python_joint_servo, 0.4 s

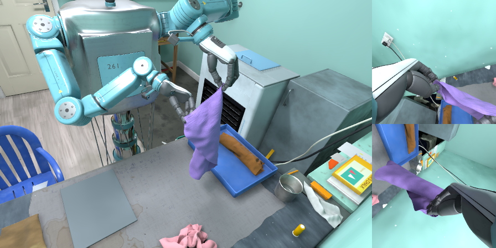R joints 52 3 -62 110 -4 -78 -28, 511 65 391, 88 -25 -39, 26 97 -4, 0, tips 16 43 126, 23 50 126, 7 48 126. L joints 119 25 -97 95 65 -99 95, 550 153 515, 18 11 -98, -83 -51 -21, 0, tips 15 -45 122, 23 -55 125, 4 -54 125. Torso joints 438. Base. Camera 945 -253 814, -62 46 -64, 53 84 9
right.servo_j([0.912, 0.054, -1.079, 1.914, -0.063, -1.367, -0.481])
right.gripper.move(0.000)
right.move_thumb(0.016, 0.043, 0.126)
right.move_index(0.023, 0.050, 0.126)
right.move_middle(0.007, 0.048, 0.126)
left.servo_j([2.071, 0.432, -1.693, 1.650, 1.131, -1.733, 1.658])
left.gripper.move(0.000)
left.move_thumb(0.015, -0.045, 0.122)
left.move_index(0.023, -0.055, 0.125)
left.move_middle(0.004, -0.054, 0.125)
torso.move(0.438)
base.move(0.000, 0.000, 0.000)

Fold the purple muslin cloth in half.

right.servo_j([0.949, -0.006, -0.901, 1.919, 0.096, -1.566, -0.408])
right.gripper.move(0.001)
right.move_thumb(0.018, 0.071, 0.114)
right.move_index(0.019, 0.032, 0.117)
right.move_middle(0.005, 0.039, 0.120)
left.servo_j([2.040, 0.569, -1.668, 1.789, 1.098, -1.575, 1.504])
left.move_thumb(0.018, -0.060, 0.115)
left.move_index(0.020, -0.043, 0.119)
left.move_middle(0.004, -0.049, 0.122)
